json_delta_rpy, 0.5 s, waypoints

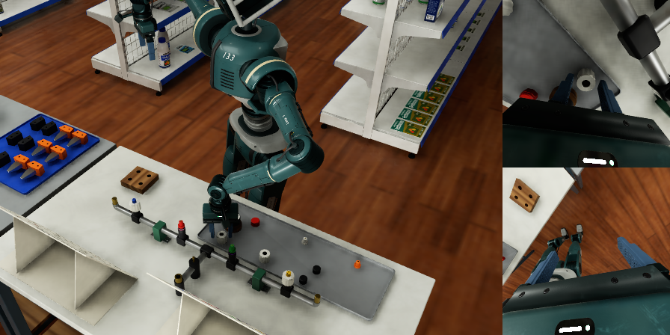R 300 -296 1226, 0 0 -100, 0 -100 0, 110. L 299 378 878, 0 -1 -100, 91 -41 0, 46. Base. Camera 721 1441 2127, -34 -68 -65, -90 44 1

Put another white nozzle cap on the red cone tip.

{"left": {"position": {"x": 0.1, "y": 0.0, "z": -9.4}, "rotation": {"roll": 0.0, "pitch": -0.1, "yaw": 0.0}, "grip": 0.19}, "base": {"forward": -0.1, "left": 0.0, "turn_left": 0.0}}
